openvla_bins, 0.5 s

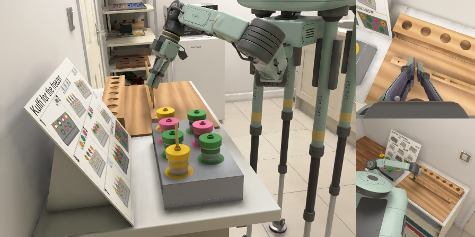R -89 -125 1126, -40 91 11, -48 -31 82, 5. Base. Camera 1296, -4 -93 -37

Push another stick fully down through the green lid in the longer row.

130 79 81 127 115 122 0 128 128 128
